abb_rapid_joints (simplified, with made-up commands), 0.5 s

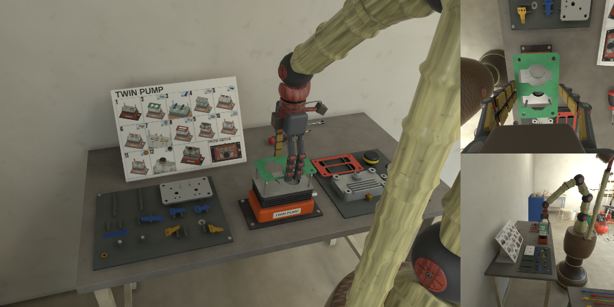R joints -17 0 29 105 0 46 -79, 487 144 972, 0 0 -100, 99 12 0, 95. Torso joints 175. Base. Camera -275 417 1582, 80 -12 -59, -15 -99 0
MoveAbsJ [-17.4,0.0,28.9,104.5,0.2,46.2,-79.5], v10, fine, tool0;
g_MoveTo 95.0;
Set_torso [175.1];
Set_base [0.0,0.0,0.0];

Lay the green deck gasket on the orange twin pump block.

MoveAbsJ [-17.5,0.5,29.5,104.6,0.2,44.9,-79.4], v20, fine, tool0;
g_MoveTo 90.4;
Set_base [0.1,0.0,0.0];
